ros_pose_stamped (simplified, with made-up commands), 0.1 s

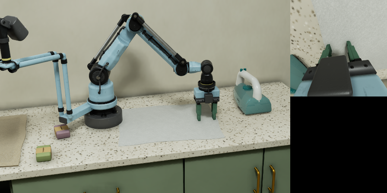R 361 222 14, 0 0 -100, -76 -65 0, 51. Camera 1200 -1375 844, -54 75 -38, 82 57 -4
pose: {position: {x: 0.3607, y: 0.2221, z: 0.0138}, orientation: {x: 0.909, y: -0.417, z: 0.000, w: 0.000}}
gripper: {position: 0.0514}

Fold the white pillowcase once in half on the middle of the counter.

pose: {position: {x: 0.3783, y: 0.2320, z: 0.0122}, orientation: {x: 0.905, y: -0.425, z: 0.000, w: 0.000}}
gripper: {position: 0.0515}
